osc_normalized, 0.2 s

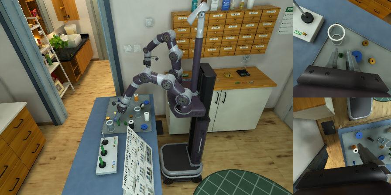R 300 -370 301, 0 0 -100, 0 100 0, 94. L 600 68 111, 51 16 -85, 30 -95 0, 28. Base. Camera 308 1186 1111, 2 -81 -59, -100 2 -6

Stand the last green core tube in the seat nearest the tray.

[0.000, 0.000, 0.000, 0.000, 0.000, 0.000, -1.00, -0.003, 0.004, -0.112, 0.000, 0.000, 0.000, 0.41, 0.000, 0.000, 0.000]
